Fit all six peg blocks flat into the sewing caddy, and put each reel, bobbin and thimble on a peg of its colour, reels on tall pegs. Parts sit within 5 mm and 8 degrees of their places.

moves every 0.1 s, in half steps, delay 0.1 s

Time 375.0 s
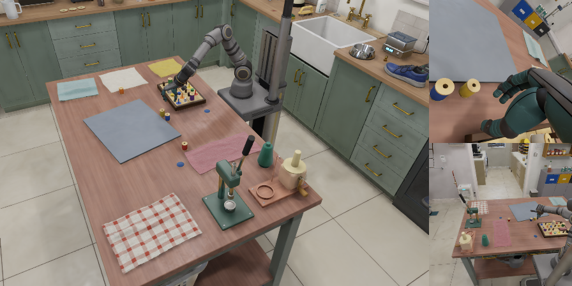C540 R451748627501600501401501514036t512515604i520564606m506564605e520677689

R485530417498484501500
R492534449
R495532476
R498520494
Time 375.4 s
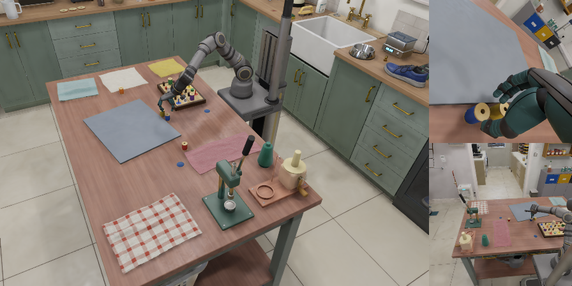C540 R449754613501600501400501505036t512515604i520564606m506564605e511685681

hold
hold
hold
R500504500e493504505
R500510500
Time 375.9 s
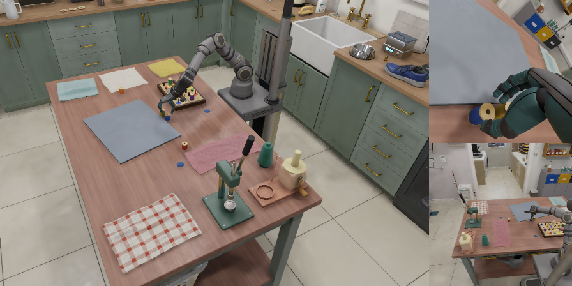C540 R448756612500600500400500505036t512515604i520564606m506564605e510686680

R500520500
R501522502
R501522502
R498516501
